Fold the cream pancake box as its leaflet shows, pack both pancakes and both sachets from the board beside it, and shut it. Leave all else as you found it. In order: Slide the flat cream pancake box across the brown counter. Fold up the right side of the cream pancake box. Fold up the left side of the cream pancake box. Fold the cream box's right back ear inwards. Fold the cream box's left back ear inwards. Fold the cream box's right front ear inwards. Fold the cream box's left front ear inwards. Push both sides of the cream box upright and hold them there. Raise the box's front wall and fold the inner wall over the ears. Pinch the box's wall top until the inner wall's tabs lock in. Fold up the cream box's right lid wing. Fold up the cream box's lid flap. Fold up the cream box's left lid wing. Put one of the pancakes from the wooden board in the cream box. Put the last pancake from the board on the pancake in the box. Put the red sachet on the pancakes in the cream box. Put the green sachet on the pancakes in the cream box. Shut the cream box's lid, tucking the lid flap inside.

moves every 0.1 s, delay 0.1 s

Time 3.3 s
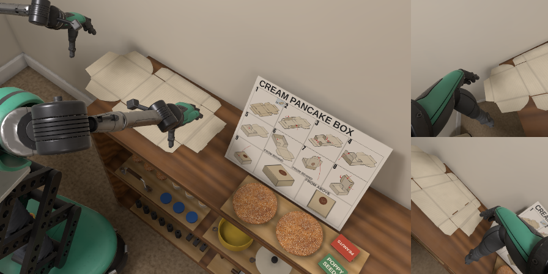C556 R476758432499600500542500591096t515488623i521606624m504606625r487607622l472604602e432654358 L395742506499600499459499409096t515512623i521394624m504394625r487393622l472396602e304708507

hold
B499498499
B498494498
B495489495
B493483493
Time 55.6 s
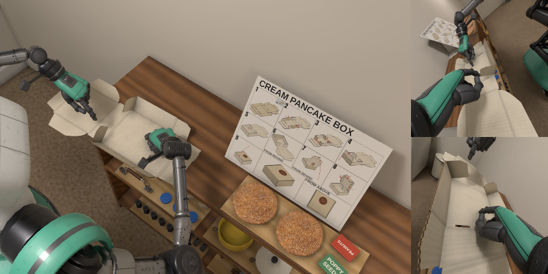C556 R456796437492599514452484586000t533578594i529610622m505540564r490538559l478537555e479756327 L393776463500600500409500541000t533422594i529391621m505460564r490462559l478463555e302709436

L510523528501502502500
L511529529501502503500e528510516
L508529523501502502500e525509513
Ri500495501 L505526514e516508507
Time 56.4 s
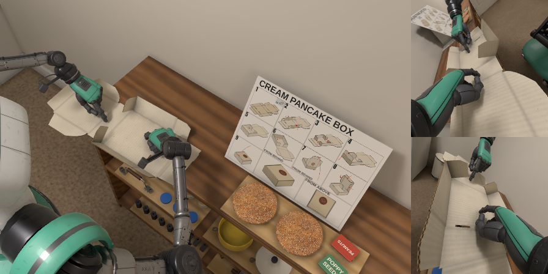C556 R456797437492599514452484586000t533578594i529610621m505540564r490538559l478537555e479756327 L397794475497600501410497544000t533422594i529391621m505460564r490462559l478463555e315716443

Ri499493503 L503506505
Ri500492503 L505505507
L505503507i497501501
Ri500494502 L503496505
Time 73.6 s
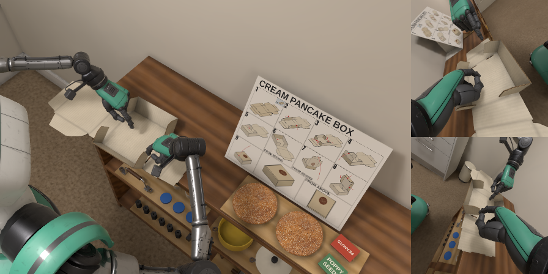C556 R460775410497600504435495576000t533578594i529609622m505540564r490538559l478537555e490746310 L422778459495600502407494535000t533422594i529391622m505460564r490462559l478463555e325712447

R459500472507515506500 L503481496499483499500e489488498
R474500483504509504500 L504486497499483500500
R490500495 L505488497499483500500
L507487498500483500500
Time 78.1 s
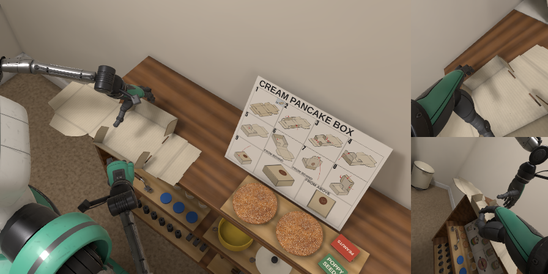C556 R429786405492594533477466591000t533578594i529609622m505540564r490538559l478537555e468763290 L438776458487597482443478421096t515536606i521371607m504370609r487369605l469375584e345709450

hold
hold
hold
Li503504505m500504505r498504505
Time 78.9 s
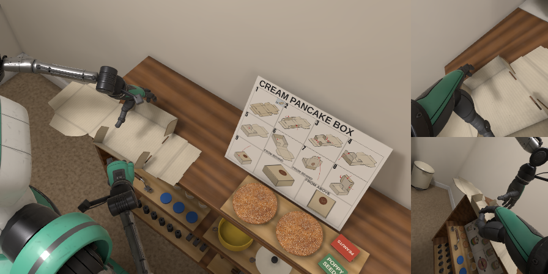C556 R429786405492594533477466591000t533578594i529609622m505540564r490538559l478537555e468763290 L438776458488597481445478419096t515536606i526362602m504372614r484367606l469375584e346708450

Li500496497m500495499r499495497
Li500497497m500495499r499496497
Lm500496499r500496497
Lm500496499r500496498
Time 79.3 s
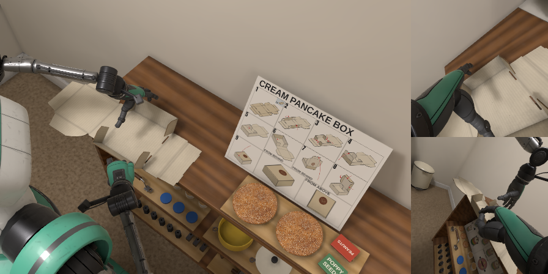C556 R429786405492594532477466591000t533578594i529609622m505540564r490538559l478537555e468763290 L438776458488597481445478419096t515536606i527357597m504365613r483360601l469375584e346708450

Lm500496499r500497498
Lm500496499r500496497
Lm500495498
Lm500495498r500498498
Lm500495497
R500506501 L501507501499500501500m500495497
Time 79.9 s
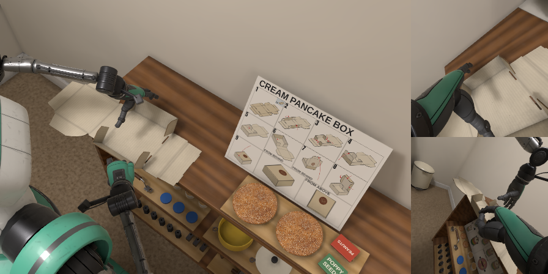C556 R429786405492594533477466591000t533578594i529609622m505540564r490538559l478537555e468763290 L438776458488597481445478419096t515536606i527357597m504357610r483355598l469375584e346708450

R502518504 L502519504497500502500m500495497
R504523506 L503525506496500503500m500496497
R505520509 L503523506497500503500m500496496
R505511509 L501514502498500501500m500496496
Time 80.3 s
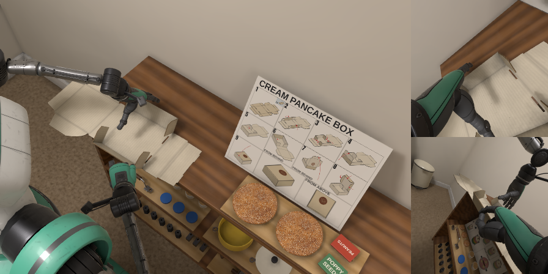C556 R429792407492594532477467591000t533578594i529609622m505540564r490538559l478537555e468764290 L438783459485596478446473420096t515536606i527357597m504351606r483355598l469375584e349711450

R504501506 L498503498499500500500
R503495503 L496495495m500498499
R502494503 L496494493502500499500
R503494504 L496496493503500499500
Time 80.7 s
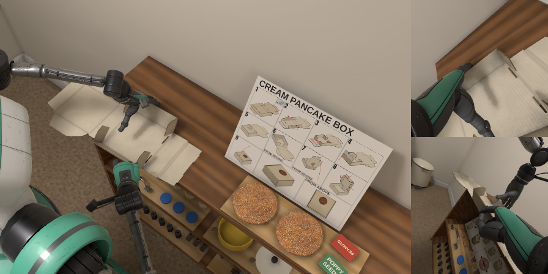C556 R431794410492594532477467591000t533578594i529609622m505540564r490538559l478537555e468764293 L438785458484596476446471421096t515536606i527357597m504346602r483355598l469375584e348712450

R503495505 L495497493502500499500
R503495505 L494497492502500498500
R503496505 L494497491502500498500
R504496505 L493498489502500499500
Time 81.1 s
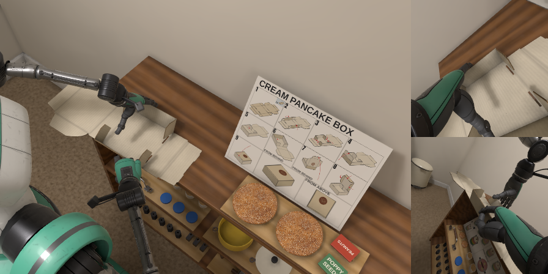C556 R433792412492594532477466591000t533578594i529609622m505540564r490538559l478537555e469764294 L436784456486597479446475420096t515536606i527357597m504347602r483355598l469375584e346712450

R504497505 L493498489502500499500i500501501
R504497506r500499500 L493499489502500499500i500502503
R504497506 L493500489502500499500i501503504
R503498505i500502499 L495502491503500498500i501504505e494498500
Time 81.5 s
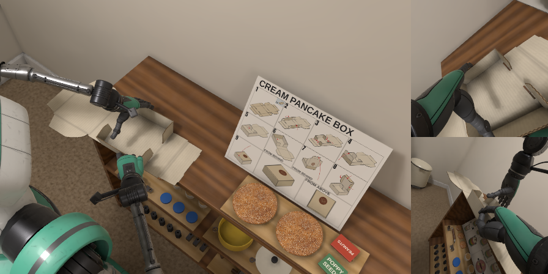C556 R434791414492594532476467591000t533578594i529608622m505540564r490537559l478537555e470764297 L433783451489598483445480419096t515536606i527356597m504347602r483355597l469375584e341712450

L497505496505500497500i501503504
Rr500501500 L499508499506500496500i500503503
Ri499503499 L499510499506500496500i499502501
R498497496i499503499 L499509499505501497500i499495494
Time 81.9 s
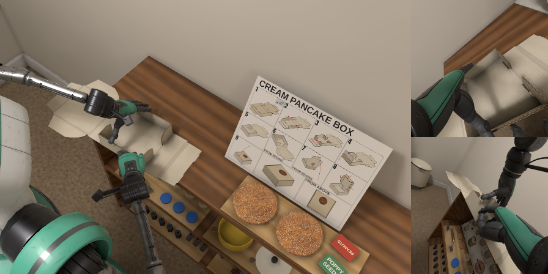C556 R435790415492594532476467591000t533578594i529608622m505540564r490537559l478537555e471764298 L432785450493599490445488418096t515536606i527357598m504347602r483355597l469375584e340713450

R494493490 L499509499i499495494
R499487484500498500500 L500507500500500500500i499495494
R513481480499493500500i500499500 Li500496494
R527478480498488500500 Li501499499m501500499r499503503
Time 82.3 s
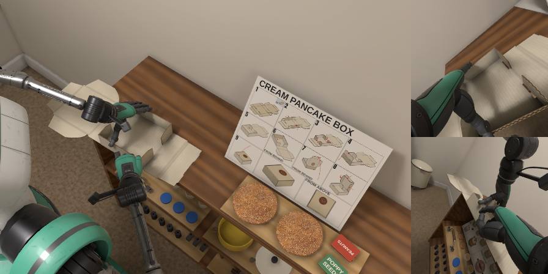C556 R434786410491594532474466591000t533578594i529611621m505540564r490538559l478537555e475759293 L432787450497600494444493417096t515537605i526353592m504346602r483354596l469375584e339714450

R537476483498485500500 Li501501501m501498497
R539476488498484500500 Li501503503r499504504
R535477496500484502500 Lt501499501i500504504m500501500r500505505
R530480503502484503500
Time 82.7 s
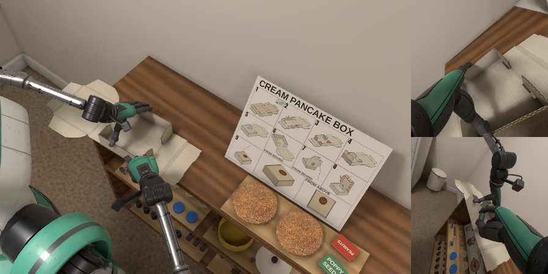C556 R449776403485595528455469584000t533578594i529610621m505540564r490538559l478537555e491742289 L432787450496600494444493418096t514537605i527354594m505344599r482355597l469375584e339714450

R527482507504484504500
R525482510505483505500
R524482513505483505500
R523482514504484505500
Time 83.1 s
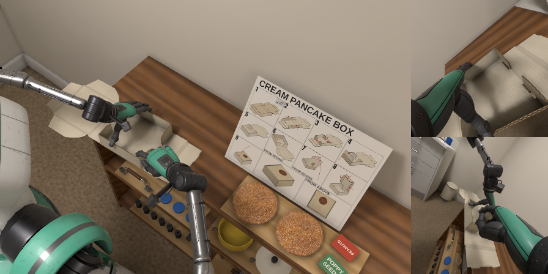C556 R460768406473592529438461568000t533578594i529610621m505540564r490538559l478537555e492742296 L432787450496600494444493418096t515537605i527356595m505347601r482356598l469375584e339714450

R523483513504484505500
R518487510504487503500
R508494505
hold
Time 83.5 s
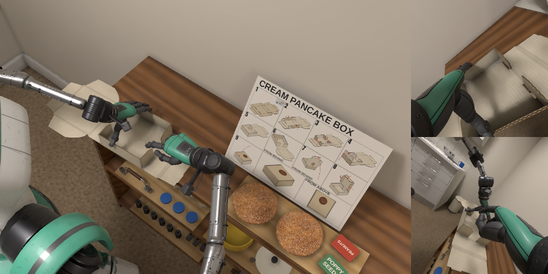C556 R468762410462588528428453551000t533578594i529610621m505540564r490538559l478537555e493743306 L432787450496600494444493418096t515537605i527356595m505347601r482356598l469375584e339714450

hold
hold
L499505500501501500500
L500505501501503500500
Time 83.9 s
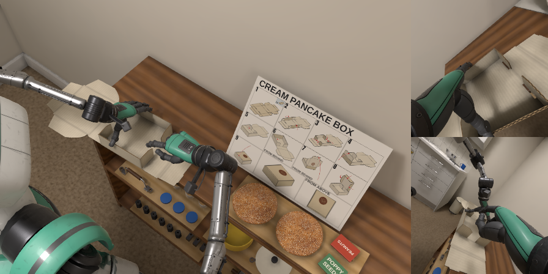C556 R467762410462588528428453551000t533578594i529610621m505540564r490538559l478537555e493743306 L432787450496600494444493418096t515537605i527356595m505347601r482356598l469375584e339714450

L500504502500504500500
L500504503500504500500
R501500501 L501504503501504499500
L501504503501504499500i501501502m500500502r502497498
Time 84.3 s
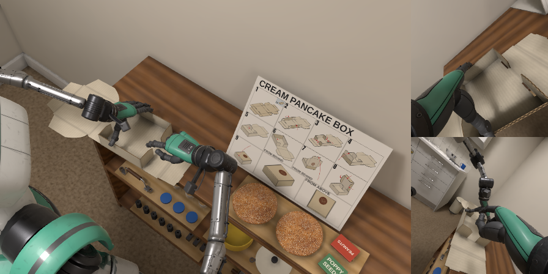C556 R467762410463589528428453552000t533578594i529610621m505540564r490538559l478537555e493743306 L433787450495600494440492420096t517538605i526356595m505347601r481357599l469375584e339714450

Li501504506r503498499
Lm500500501r503497498
L499504502501501500500i501506507r501500499
Lr499500500
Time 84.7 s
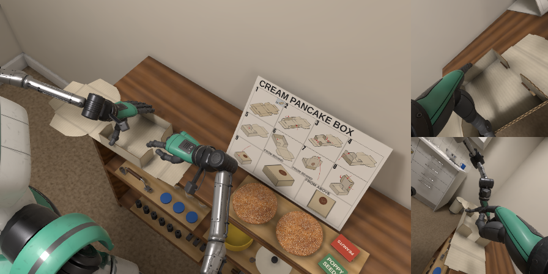C556 R468762410463589528428453552000t533578594i529610621m505540564r490538559l478537555e493743306 L433787450496600494438493422096t517538605i527356596m505346602r484355597l469375584e339714450

Li502503503r498498497
hold
Rt500494508i499499501m500499504r500499501 Li500500499
Rt497473524i497498502m500501523r500495511l501498504 Lr498495494
Rt490436532i494496503m499527552r499509545l501499528
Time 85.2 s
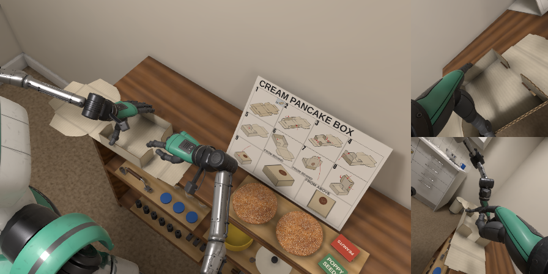C556 R468762410463589528428453552000t533577596i528610621m505539565r490538559l478537555e493743306 L433787450495600494437493422096t518538605i527356596m505346602r483355598l469375584e339714450

Rt487426521i494496502m499559553r496540560l498523550 Lr498496494
Rt486440504m499556533r498566546l492561543 Li500503503r500498497
Rt491467495m500535508l493562519 Li500504505r500500499
Rm500518500r500527501l498537498
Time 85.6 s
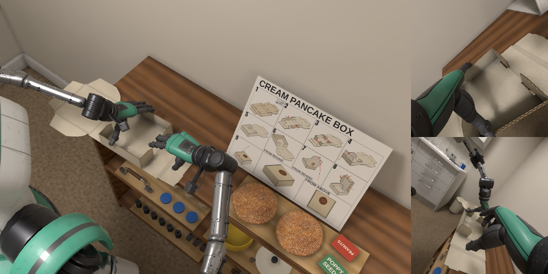C556 R468762410462589528428453552088t518497626i522605624m504593626r487585624l473577610e493743306 L433787450495600494437492422096t518538605i526356595m505346602r482352594l469375584e339714450

Rr500515498l501513495
Rr500509498l500509496
hold
hold
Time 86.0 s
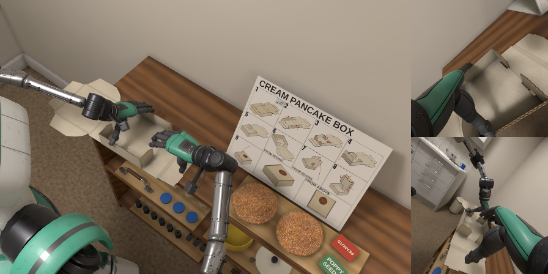C556 R468762410462589528428453552096t515488623i521605624m504606625r488606622l472602604e493743306 L433787450495600494437493422096t518538605i526356596m505346602r482354597l469375584e339714450

hold
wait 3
R502508497500500501500t500504501i500498501m500499500r500498500l500498501
R504515494501500502500t500512502i500489502m500493500r500493500l500494503
R505518493t500517501i500484501m500488500r500488500l500491504
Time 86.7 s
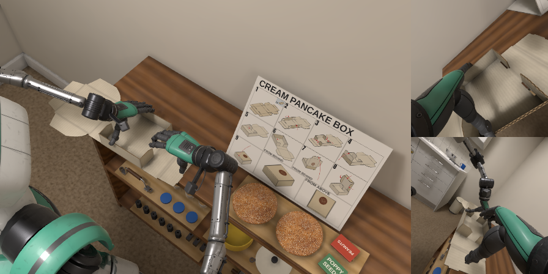C556 R468764409462588528429453551096t515490623i521604625m504606625r488605621l472601604e492744305 L433787450495600494437493422096t518538605i526356596m505346602r482354597l469375584e339714450

R505518494501500501500t500514500m500488500r500488500l500489504
R504519494501500502500t499511500i500491500m500488500r500488500l500488502
R504519493t499511500i500489500m500488500r500488500l500489500
R504519494501499502500t500508500i500488500m500488500r500488500
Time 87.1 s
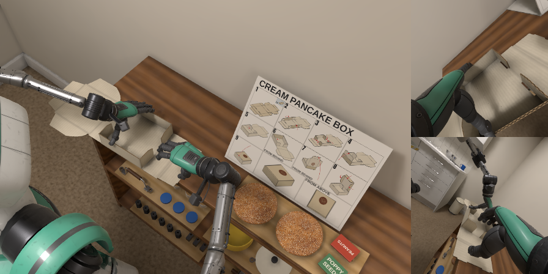C556 R470772406459586529430450551065t515508624i521587626m504590625r488589621l473583610e490747302 L433787450495600494437493422096t518538605i526356596m505346602r482354597l469375584e339714450

R504519495501500502500t500505500i500491500m500488500r500489500l500499499
R503519497502500503500t500503500m500495500r500495500l500499500
R502520498503500504500t500503500m500495500r500496500
R501521499502500503500t500503500
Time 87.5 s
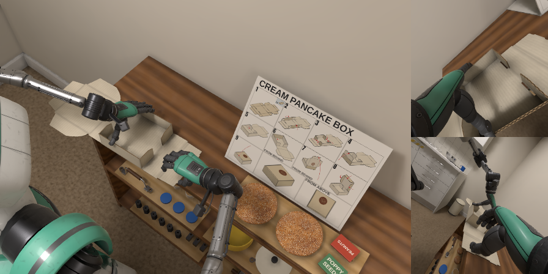C556 R471780404456584532432446549046t515516624i521576626m504578626r488578621l473579609e487750301 L433787450495600494437493422096t518538605i526356596m505346602r482354597l469375584e339714450

R500521500501500502500t501507499i500495499m500497499
R499520502t500501500i500499500m499500500
R498519502i500501500
R497519502m500501500
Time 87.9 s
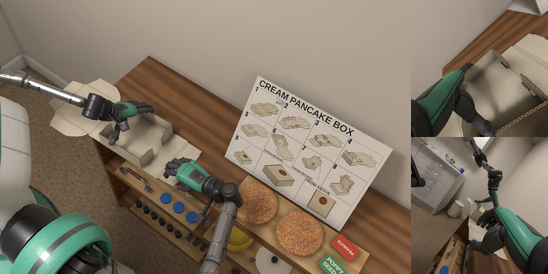C556 R471788404453582533433443548038t515520624i521573625m504575625r488576621l473578609e485753302 L433787450495600494437493422096t518538605i526356596m505346602r482354597l469375584e339714450

R496517503
R491510506e497502505
R486503510e499501505
R485495511
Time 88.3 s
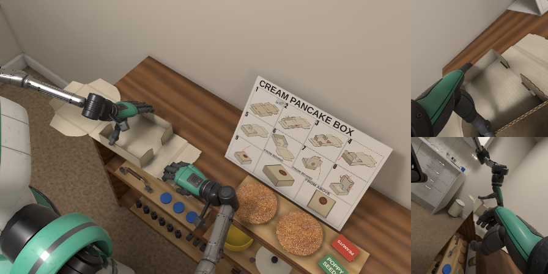C556 R468795406454582533433443548042t515518624i521575625m504575625r488576621l473578609e483755305 L433787450495600494437493422096t517538605i526356596m505346602r482354597l469375584e339713450

R487489508
R493481505 Li501500500r500495494
R496476503t500501500 Li501501501
R496473504t500502500 Li502501502r500498497
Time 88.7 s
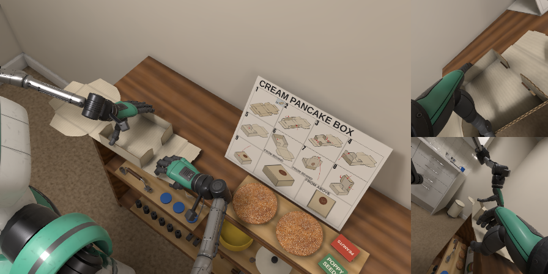C556 R464789409454582533433443548043t515517624i521575625m504575625r488576621l473578609e484754305 L433787450495600494437492423096t517538605i526356596m505346602r482353595l469375584e339714450

R495472505 Li502503503r500500501
R495474510499500499500 Li502504505
R495476516499500498500t500502500 Li501505505r500501500
R494477523499500498500
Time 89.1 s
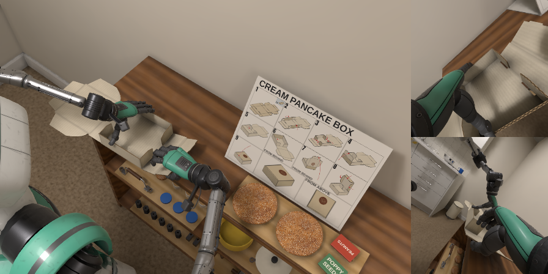C556 R462778412455583532433444549043t515517625i521575625m504575625r488576621l473578609e486752307 L433787450495600494437492422096t517538605i527356596m505346602r482353595l469375584e339713450

R492478527498500498500
R490480529498500497500t499504499
R489482530498500497500e503491530
R487485531498500497500
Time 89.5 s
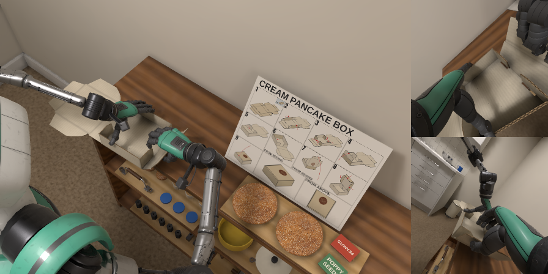C556 R458769423458586530430448550043t516518624i521575625m504576625r488576621l473578609e488749320 L433787451495600494437493422096t517538605i527357597m505346602r482354595l469375584e339713450

R486489531t499503500
R485493526499500498500
R488496518499500498500
R509499505
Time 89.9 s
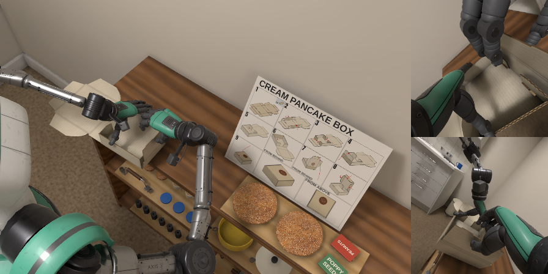C556 R453765434460587528429451551041t516519624i521575625m504576625r488576621l473578609e487747329 L433787451495600494437492422096t518538605i527357597m505346602r482354595l469375584e339713450

R530501493501501501500
R541502487502500502500t499501500
R542504485502500502500t499501500
R541505484502500503500
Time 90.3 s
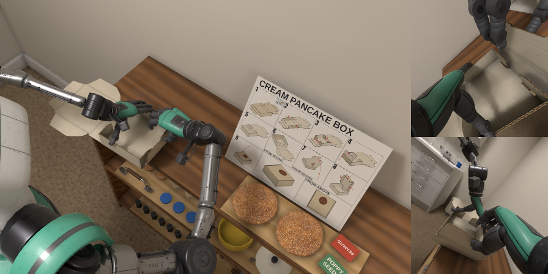C556 R465765432460587529429450550041t515520624i521575625m504576625r488576621l473578609e488746327 L433787451495600494437493422096t517538605i527357597m505346602r482354595l469375584e339713450

R540506483502500504500t500499500e506496490
R541507483503500504500e506495492
R538507484503500504500
R523505490
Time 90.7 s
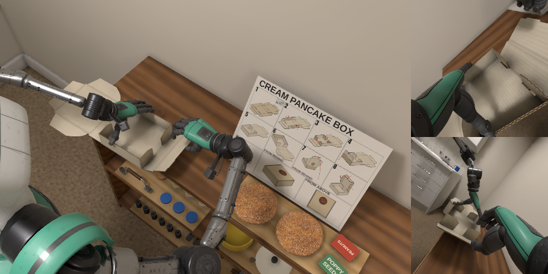C556 R482767424455583533432444548041t514519624i521575625m504576625r488576621l473578609e490744324 L433787451495600494437493422096t517538605i527357597m505346602r482354595l469375584e339713450

R507502497
hold
hold
hold
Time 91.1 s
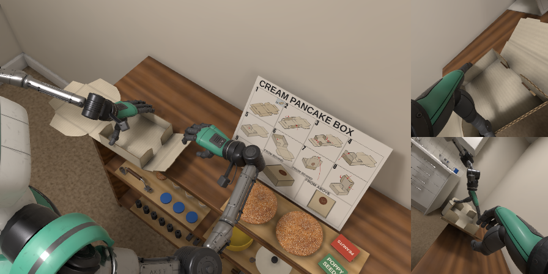C556 R486768423454582533433443548041t514519624i521575625m504576625r488576621l473578609e490744324 L433787451496600494437493422096t517538605i527357597m505346602r482354595l469375584e339713450

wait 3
R500500501
hold
hold
R505515498
R508530495
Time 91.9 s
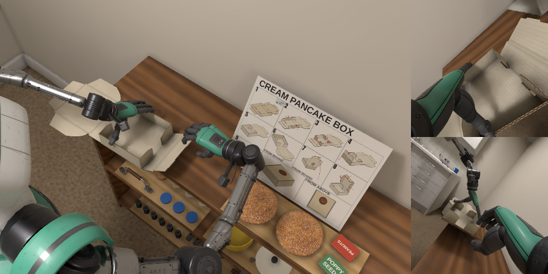C556 R487770422454582533433443548041t514519624i521575625m504576625r488576621l473578609e490745324 L433787451496600494437493422096t517538605i528357597m505346602r482354595l469375584e339713450

R503536498500500501500
R494532505501500502500
R482517512
R474499517
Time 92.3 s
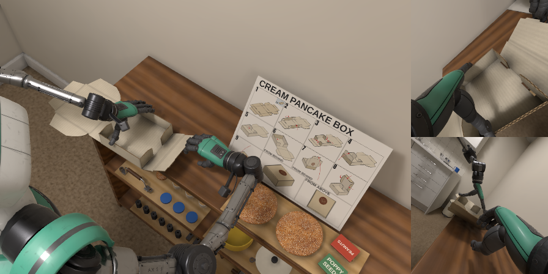C556 R485782424452580535435441547040t514519624i521575625m504573624r488576621l473578609e486748327 L433787451495600494437492422096t515538605i527357597m505346602r482354595l469375584e339713450

R471489518
R472488517m500504502e499500503
R472490517
R473491517m501501502
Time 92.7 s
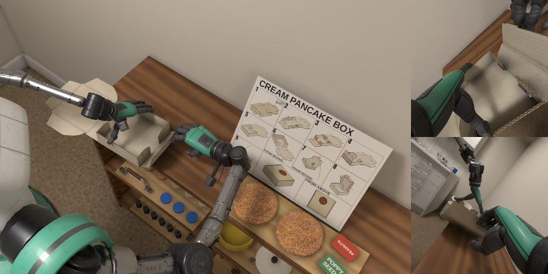C556 R476776430452580535435440547042t514519624i521575625m503577625r488576621l473578609e486749328 L433787451495600494437492423096t513537605i526357597m505346602r482354595l469375584e338713450

R473494517m501499501
R475493517499500499500m501499501
R477496515498500496500m501499500
R481498513496500494500
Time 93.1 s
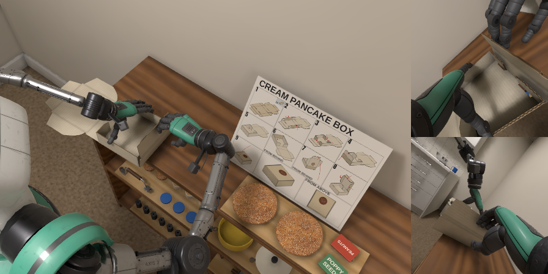C556 R464773438454582533433443548041t514519624i521575625m504575626r488576621l473578609e483749333 L432787451495600494437492423096t513537605i527357597m505346602r482354595l469375584e338713450

R484501511495500493500 L501505501
R488503509496500494500m500501499
R490506507496500494500m499501499
R490508507496500494500
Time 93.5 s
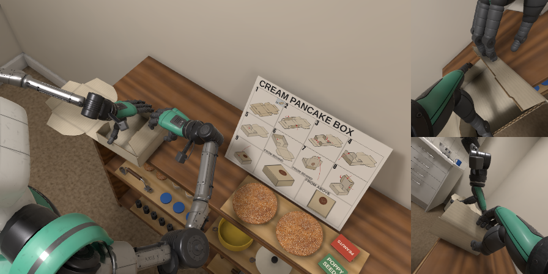C556 R458774441462588528428453551040t514519624i521574625m505575625r488576621l473578609e483747337 L433787451495600494437492423096t513537605i527357597m505346602r482354595l469375584e338713450

R491511506496500494500
R493512505496500494500i500502500
R495511504495500494500e501494507
R497510504496500494500i500502500e501493506
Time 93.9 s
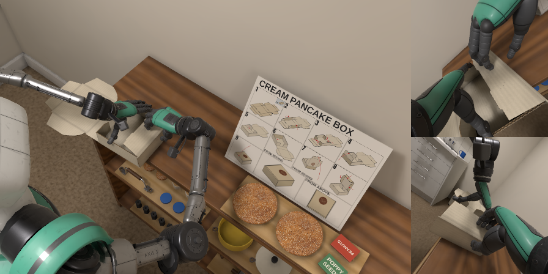C556 R455778443469593522425462554041t514519624i521574625m504575625r488576621l473578609e483746340 L433787451495600494437492423096t513537605i527357597m505346602r482354595l469375584e338713450

R498507502i500502501
R500504501499500499500m500500501
hold
hold
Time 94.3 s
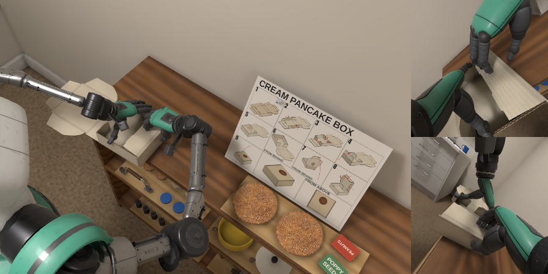C556 R455779443472594520424466555041t514519624i521576626m504575625r488576621l473578609e483744341 L433787451495600494437492423096t513537605i527357597m505346602r482354595l469375584e338713450

R498507503496499495500t501503500i500496500m500498501r500497500l500498500
R496512505493498490500t501505500i500494500m500496501r500495500l500495500
R497514504492499489500i500493500m500496501r500495500
R500516502492500490500t500504500i500493499m500497501r500495500l500495500
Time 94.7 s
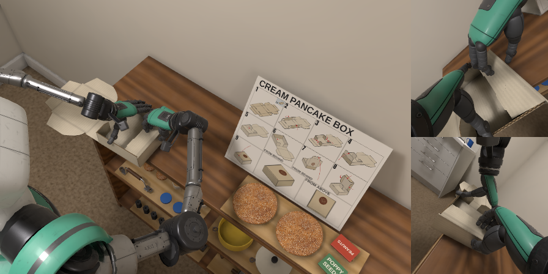C556 R454782444482598513420478555032t515523624i521571626m504570624r488571621l473574609e482742345 L432787451495600494437492423096t513537604i527357597m505346602r482354595l469375584e338713450

R501516501493500492500t500504500i500493500m500502501r500495500l500495500
R502515500495500493500t500504500i500499500r500495500l500495500
R503514499497500495500t500506498i500497499m500498499r500495500l500494500
R504512498498500497500i500496498l500496500
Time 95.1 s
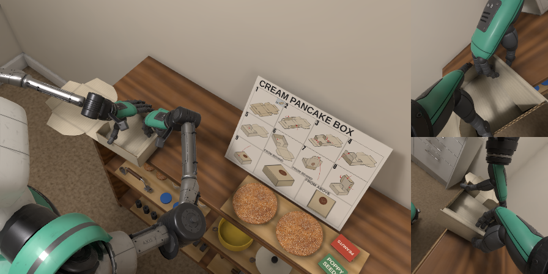C556 R454787444491599506418489556029t515526625i521568626m504571625r488566621l473569609e481741347 L432787451495600494437492423096t514537604i527357597m505346602r482354595l469375584e338713450

R504511498t500505499i500494499m500496500r500499500l500496500
R505511498t500505500r500499500
R505508498t501505500i500496500m500498500r500498499
R505505498t501506499i500494499m500497499l500499500
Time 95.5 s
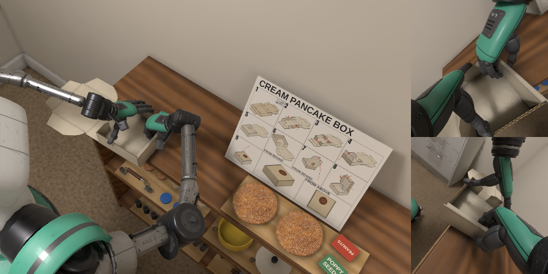C556 R455790444493600505418491556019t515532623i521564625m504567625r488564621l473564609e481741347 L433787451495600494437492423096t514537604i527357597m505346602r482354595l469375584e338713450

R504503498500500501500t500506498i500493498m500496499r500498499l500498500
R504503498502500503500t500506498i500492498l500498500
R504502498503500505500t500506498i499492498m500497499r500500501l500498500
R504500499504500506500t501506499m500498500
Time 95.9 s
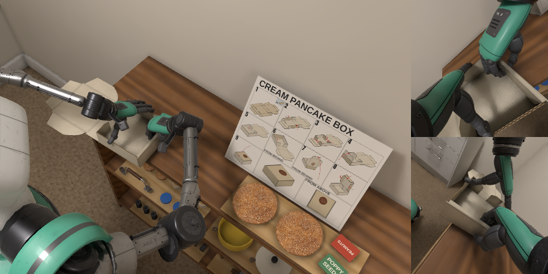C556 R456791443489599508418487556010t515536622i521560624m504563624r488563621l472562609e481743345 L433787451495600494437492423096t514537604i527357597m505346602r482354595l469375584e338713450

R503500499504500506500t501507498i499493498m500498500
R503499500504501506500t501508498i500493498m500498500r500498499l500498500
R502498500503500506500t501509498i500492498m500497500
R502498500503500505500t501510497i500491497
